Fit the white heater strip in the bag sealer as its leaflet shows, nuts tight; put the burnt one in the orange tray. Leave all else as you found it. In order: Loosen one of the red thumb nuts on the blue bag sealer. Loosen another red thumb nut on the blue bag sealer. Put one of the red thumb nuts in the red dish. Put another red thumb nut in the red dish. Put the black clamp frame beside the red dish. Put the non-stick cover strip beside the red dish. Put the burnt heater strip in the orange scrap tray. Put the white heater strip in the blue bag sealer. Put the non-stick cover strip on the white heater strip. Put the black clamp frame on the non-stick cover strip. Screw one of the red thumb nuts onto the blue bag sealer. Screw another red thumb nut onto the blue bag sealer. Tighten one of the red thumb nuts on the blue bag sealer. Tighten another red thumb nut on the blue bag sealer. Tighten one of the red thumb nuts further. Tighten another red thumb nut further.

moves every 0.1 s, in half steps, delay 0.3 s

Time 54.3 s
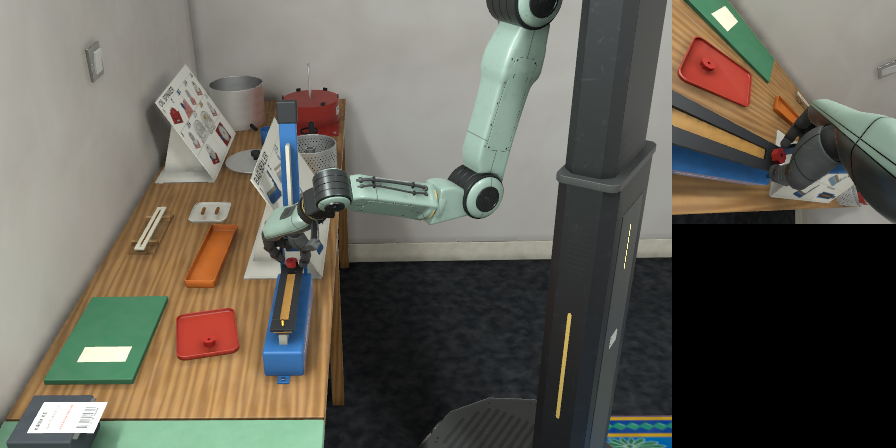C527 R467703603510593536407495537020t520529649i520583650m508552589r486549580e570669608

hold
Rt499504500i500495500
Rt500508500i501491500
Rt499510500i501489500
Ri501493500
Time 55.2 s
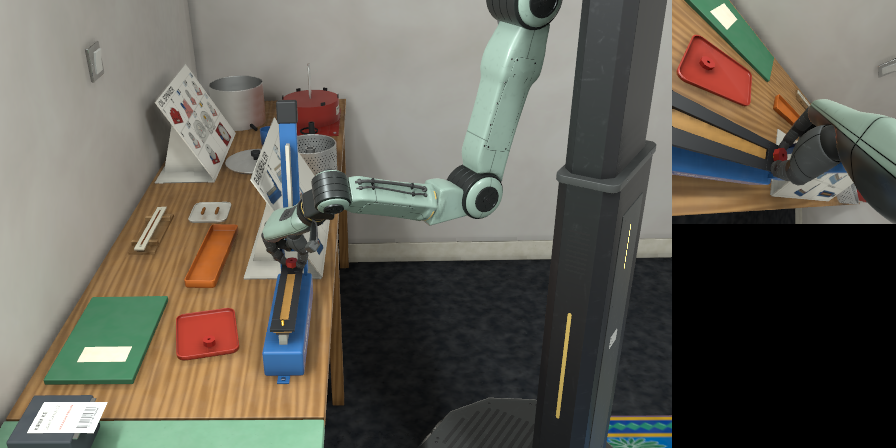C527 R467703602510593536408495538010t519535649i521576651m508552589r486549580e569668608

R502502498500494500500m500500496r500500496
R504500499500480498500i503479493m500500496r500500497
R506500499500464498500m500500496r500500497
R506500499500448500500m500500496r500501497
R508500500500440502500
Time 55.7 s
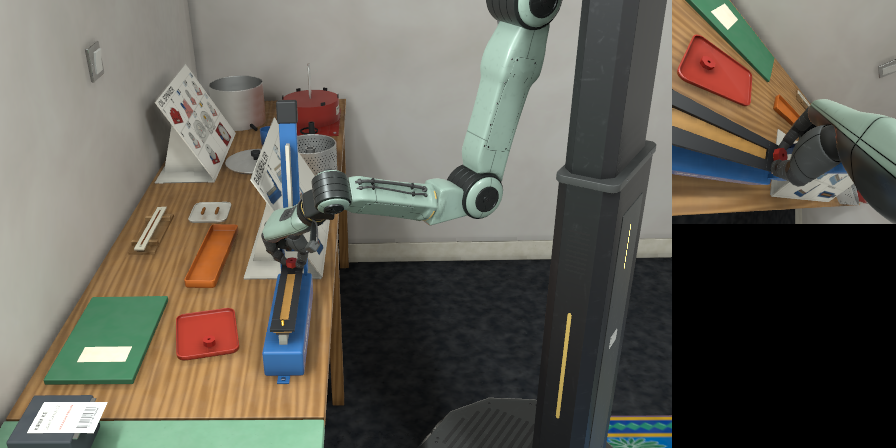C527 R467703603509593536406496534008t520537649i521575650m508552585r486549575e571669609

R508500500500436502500m500500496r500501497
R508500500500438500500
R508500501500442500500m500500497r500501497
R506500501498446502500m500501498r500501497
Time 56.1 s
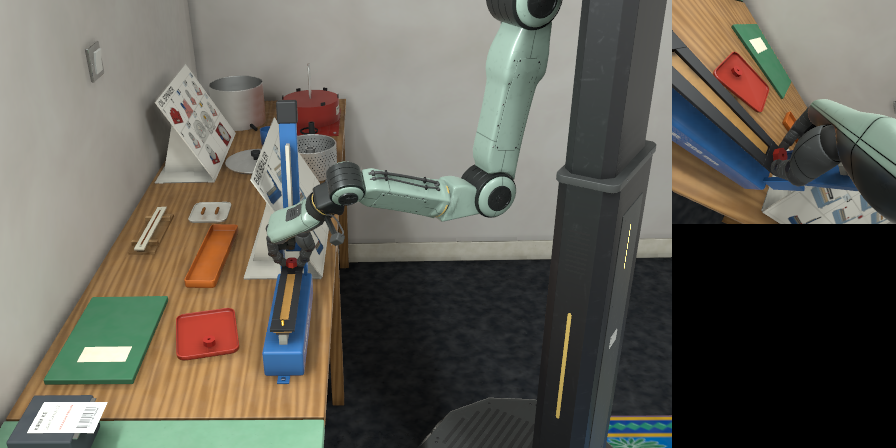C527 R468703603497593538400496501008t520537649i521575650m509553581r486550572e579671614

R506500501498456502500
R504500501500470502500
R502498500500486500500
R502496498
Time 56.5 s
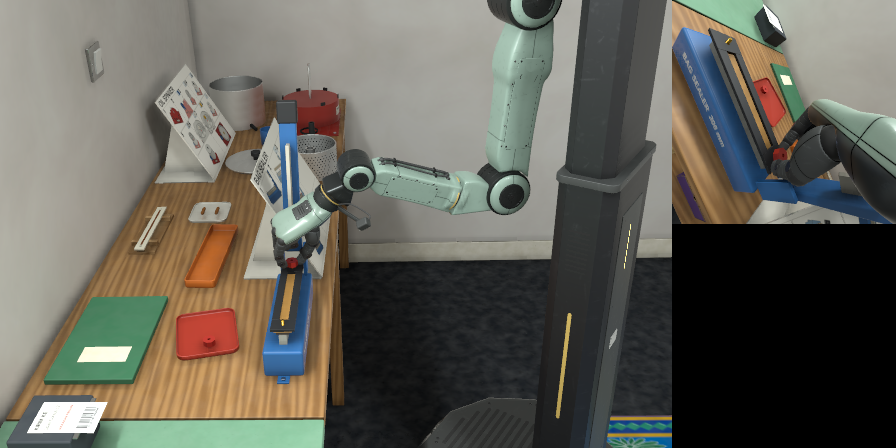C527 R468703603481593533409496458008t520537649i521575650m509553577r486551569e587671617

hold
hold
R502498498
R502492498
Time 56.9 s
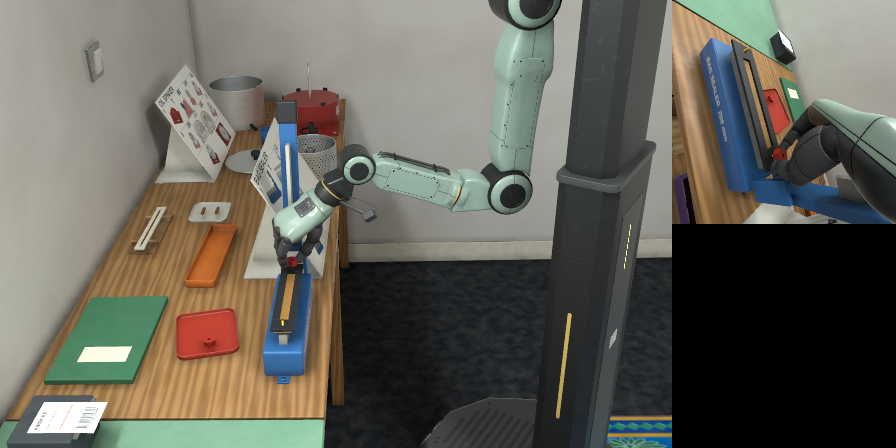C527 R468703603477593530416496446008t520537649i521575650m509554576r486551567e588672618

R502484498
R496478497
R470484486500504500500
R442496475500510500500
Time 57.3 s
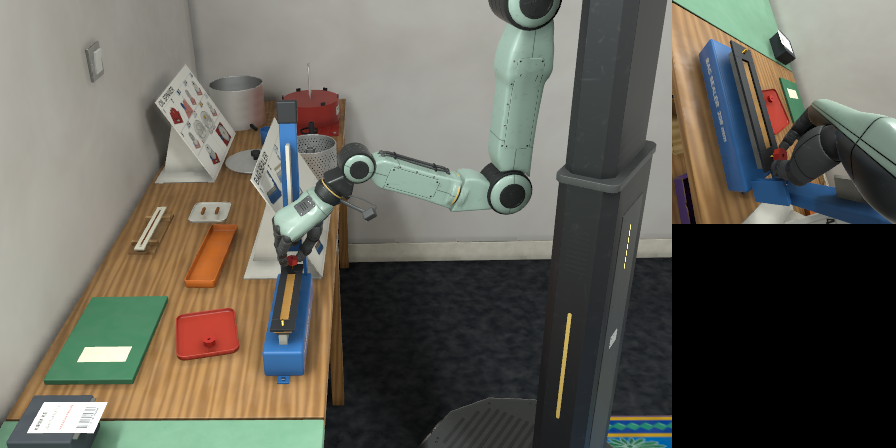C527 R468701603477593529416496446008t520537649i521575650m509554576r486551567e588671618

R420514469500516500500
R411528465500518500500
R409534465502518500500
R411532465500516502500
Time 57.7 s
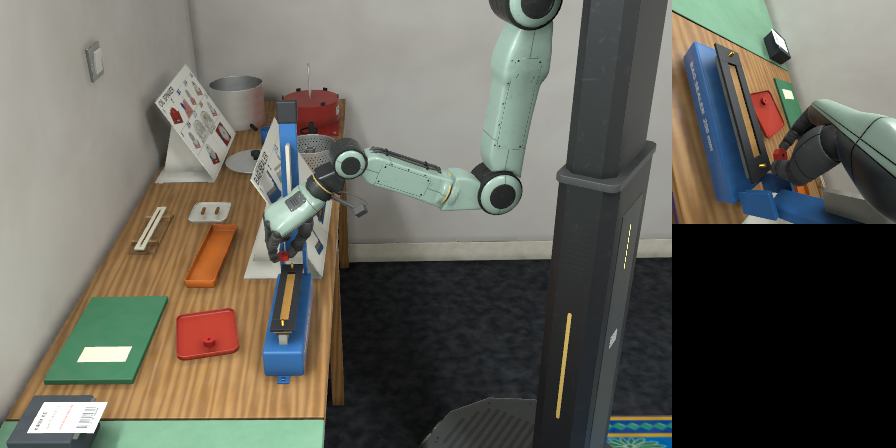C527 R459699599478593531413496451008t520537649i521575650m509554576r486551567e576670615

R415532464500516502500
R418534468500516502500
R428538470500514502500
R440542474500510502500
